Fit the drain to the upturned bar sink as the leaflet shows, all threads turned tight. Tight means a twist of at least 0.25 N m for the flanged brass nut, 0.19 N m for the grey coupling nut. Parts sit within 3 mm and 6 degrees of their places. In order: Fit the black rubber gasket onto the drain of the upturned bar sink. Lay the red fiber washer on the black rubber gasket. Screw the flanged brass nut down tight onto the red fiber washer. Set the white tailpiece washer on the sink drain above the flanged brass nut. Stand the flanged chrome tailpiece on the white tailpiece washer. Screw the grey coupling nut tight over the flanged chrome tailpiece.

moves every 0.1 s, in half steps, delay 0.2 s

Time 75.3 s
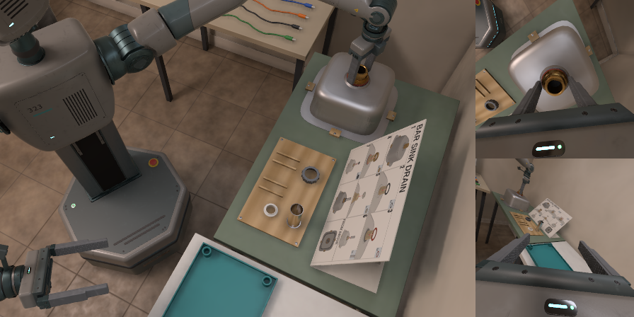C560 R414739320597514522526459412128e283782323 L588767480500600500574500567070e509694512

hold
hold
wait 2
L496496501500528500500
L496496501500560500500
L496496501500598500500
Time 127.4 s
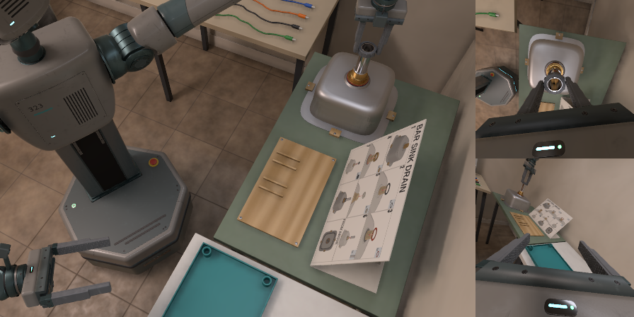C560 R415739321596514522526459412128e285781323 L588739480500600500599500488057e509685509

hold
hold
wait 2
L496506501
L496518501
L497536503
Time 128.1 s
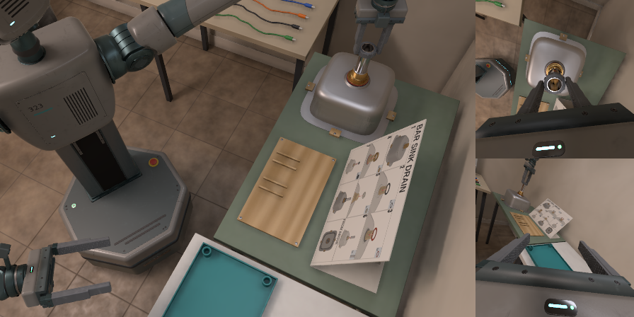C560 R415739321596514522526459412128e285781323 L588739480500600500600500497057e509685509

L497550503
L497558503
L497562503
L497558503
L497552503e506540510
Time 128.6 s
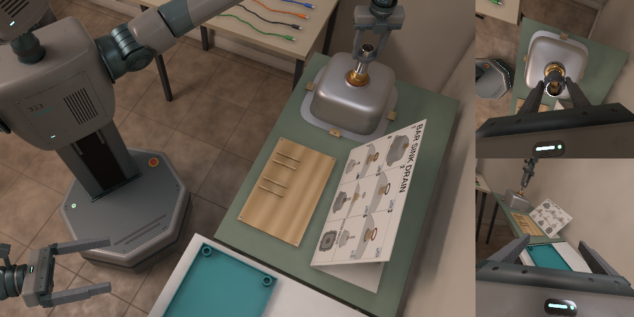C560 R415739321596514522526459412128e285781323 L588747480500600500600500497057e509690511

L496542501e507534508
L497532500e504526505
L496524501e504516502
L496520501e501510502
L496516501
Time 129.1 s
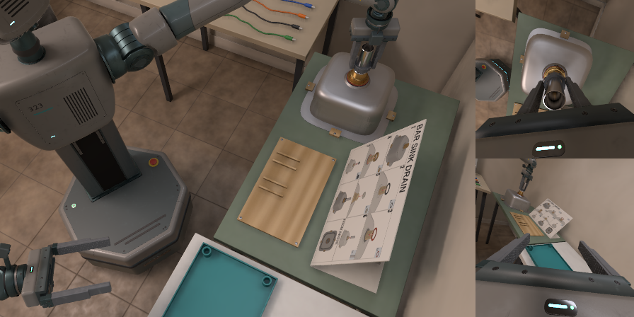C560 R415739321596514522526459412128e285781323 L588757480500600500600500497057e510696513

L496512501
hold
hold
L498502501499528498500
L498502501499560498500
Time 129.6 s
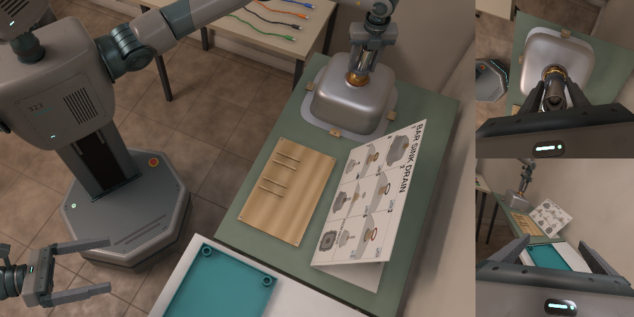C560 R415739321596514522526459412128e285781323 L588759480500600500600500497057e510697514

L498502501500598500500
L498502501500624500500
L498502501499640498500
L498502501499648498500
L498502501499650498500e500512503
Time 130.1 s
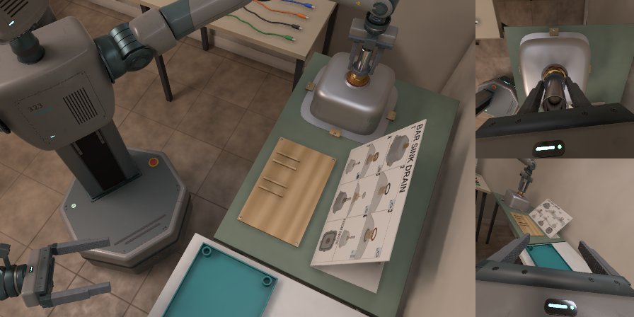C560 R415739321596514522526459412128e285781323 L588759480500600500587501450057e510697513

L498502501499652498500
L498502501499652498500
L498502501499652498500
L498502501499652498500
L498502501500652500500e500510500
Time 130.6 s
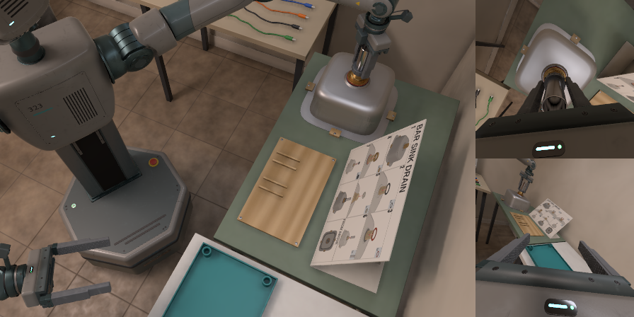C560 R415739321596514522526459412128e285781323 L588759480500600500506500400057e510698514

L497502500500652500500
L497502500500646500500
L497502500499622498500
L497502500499594498500
L497502500500570500500
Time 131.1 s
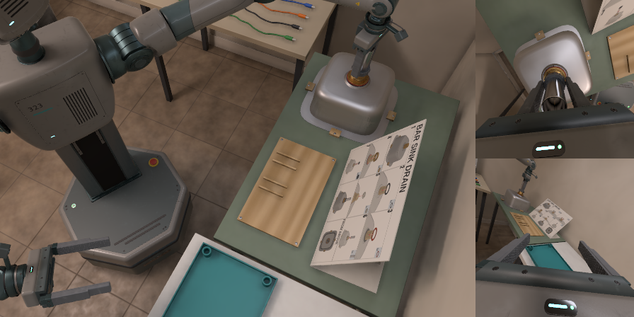C560 R415739321596514522526459412128e285781323 L588760480500600500421500439057e510700514

L497502500500558500500
L497502500500554500500
L497502500500552500500
L497502500500552500500
L497502500500550500500
